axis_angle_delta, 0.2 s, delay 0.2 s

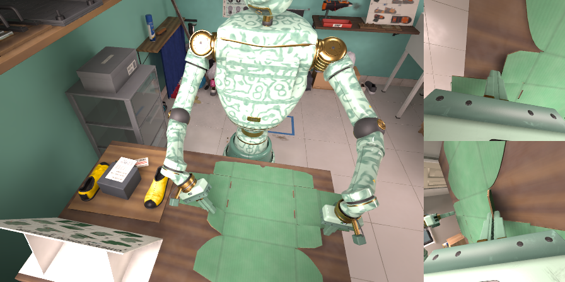R 581 -104 50, 23 67 -71, 1 -73 -69, 2. L 573 298 35, 1 -11 -99, 2 -99 11, 0. Base. Camera 1017 1 838, -70 -16 -70, -21 98 -1

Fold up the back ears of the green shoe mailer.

right position: 0.0 -0.4 -0.1; rotation: -0.97 0.20 -0.12 0.9; gripper: 0.0
left position: 0.0 0.0 -0.4; rotation: -0.98 -0.22 0.00 0.7; gripper: 0.0
base: 0.0 0.0 0.0
